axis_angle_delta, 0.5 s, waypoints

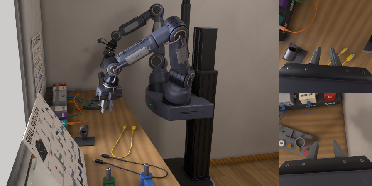R 416 -340 200, 44 -1 -90, -2 -100 0, 40. L 475 318 108, 10 -24 -97, -95 -32 -1, 27. Base. Camera 645 1603 548, -24 -93 -27, -97 24 1

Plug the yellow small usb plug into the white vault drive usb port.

left position: -7.2 0.0 -2.7; rotation: -0.01 0.02 -1.00 33.9
base: 0.0 0.0 0.0
